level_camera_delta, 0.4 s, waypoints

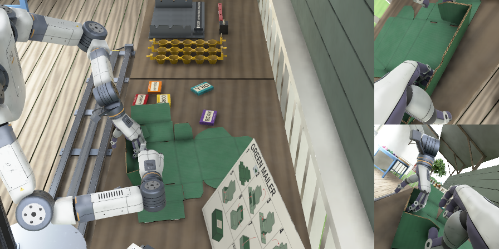R -149 1053 1214, -8 71 70, -8 -71 70, 29, tips 16 17 107, 16 77 107, 6 44 74, -10 40 66, -21 39 60. L -235 1108 1356, -21 97 8, -90 -22 37, 70, tips 15 -4 125, 21 -87 126, 4 -90 125, -13 -90 122, -28 -91 108. Base. Camera 1135, -1 59 81, 100 1 0

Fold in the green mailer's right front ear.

R481505547500500500499t500500500i499500500m500500500r500500500l500500500 L495513504503500505504t500500500i501494499m499498501r500500500l500501501
